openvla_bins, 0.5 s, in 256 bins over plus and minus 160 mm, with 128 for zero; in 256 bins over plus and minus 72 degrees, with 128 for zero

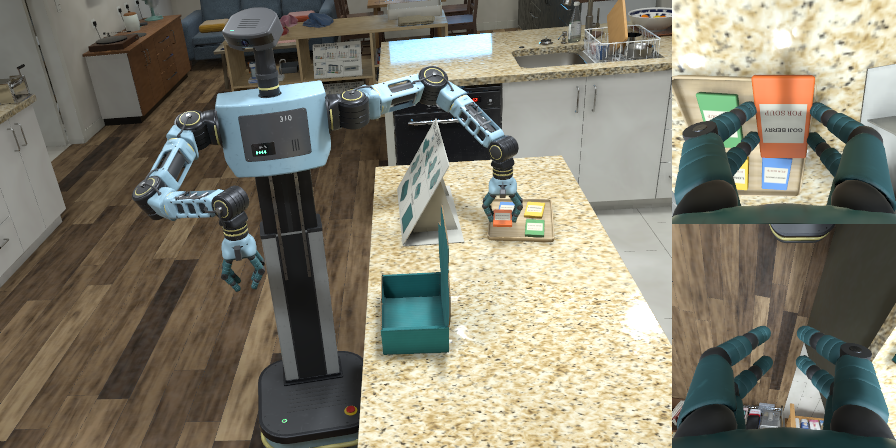R -228 145 1669, 10 88 46, 99 -14 5, 26, tips 19 -21 131, 19 21 131, -19 21 131, -19 -21 131. L 516 -26 2053, 11 88 46, -97 -1 25, 51, tips 19 33 130, 19 -35 131, -19 -34 131, -19 33 131. Base. Camera 1969, -10 -88 -46

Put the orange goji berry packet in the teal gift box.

128 128 128 128 128 128 59 128 128 128 128 128 128 128 128 128 128 128 128 64 146 51 130 140 134 83 128 128 128 128 128 128 128 128 128 128 128 128 128 128 128
